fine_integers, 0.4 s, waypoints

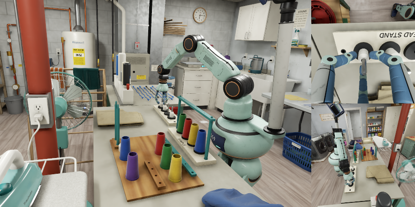R 223 -540 72, 0 1 -100, 50 87 1, 33, tips 0 -25 146, 21 12 146, -21 12 147. Base. Camera 683 919 525, -26 -92 -29, -97 25 5
22330,-53964,7159,-8136,-30300,-100,3304,0,-2455,14612,2120,1202,14646,-2131,1239,14660,0,0,0

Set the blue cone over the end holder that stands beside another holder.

22669,-51482,14409,-8136,-30303,-90,5191,0,-3499,14614,3048,1796,14650,-3051,1709,14665,-2,-1,0
